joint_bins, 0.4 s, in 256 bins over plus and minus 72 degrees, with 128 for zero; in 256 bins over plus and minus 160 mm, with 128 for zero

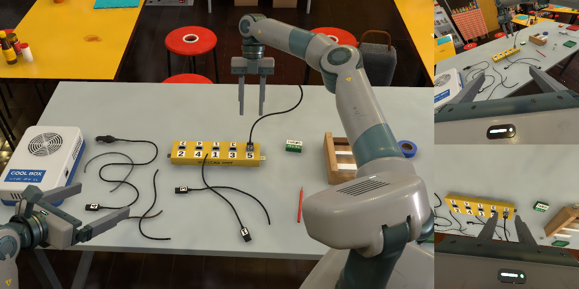R joints 107 49 -122 45 -49 103 48, 629 -528 928, -26 37 -89, -81 -58 0, 48. L joints 59 31 -24 107 -83 84 -19, 606 66 1074, 11 -88 -47, -99 -13 1, 128. Torso joints 594. Camera -11 384 1836, 47 -55 -69, -77 -63 -3

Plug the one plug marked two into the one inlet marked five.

128 128 128 128 128 128 128 96 128 125 121 130 131 115 120 255 128
